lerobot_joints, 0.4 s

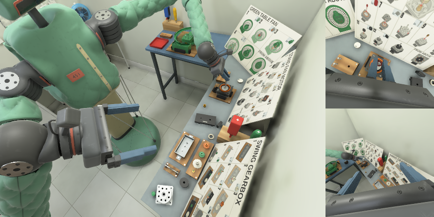R joints 59 34 -27 123 -100 78 6, 694 -61 524, 38 79 -48, 90 -43 0, 110. L joints 78 86 -96 128 -139 66 79, 642 523 146, 55 24 -80, 39 -92 -1, 14. Torso joints 706. Camera 880 -112 824, -49 32 -81, 73 65 -18
{"right_j1.pos": 58.8, "right_j2.pos": 33.8, "right_j3.pos": -27.0, "right_j4.pos": 123.0, "right_j5.pos": -99.8, "right_j6.pos": 78.4, "right_j7.pos": 5.6, "right_grip.pos": 100, "left_j1.pos": 78.2, "left_j2.pos": 85.9, "left_j3.pos": -95.5, "left_j4.pos": 128.2, "left_j5.pos": -139.3, "left_j6.pos": 66.0, "left_j7.pos": 78.8, "left_grip.pos": 12, "t1.pos": 706.5}

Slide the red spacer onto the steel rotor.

{"right_j1.pos": 58.8, "right_j2.pos": 33.8, "right_j3.pos": -27.0, "right_j4.pos": 123.0, "right_j5.pos": -99.8, "right_j6.pos": 78.4, "right_j7.pos": 5.6, "right_grip.pos": 100, "left_j1.pos": 77.7, "left_j2.pos": 85.7, "left_j3.pos": -95.7, "left_j4.pos": 128.1, "left_j5.pos": -139.9, "left_j6.pos": 65.6, "left_j7.pos": 79.2, "left_grip.pos": 8, "t1.pos": 706.5}
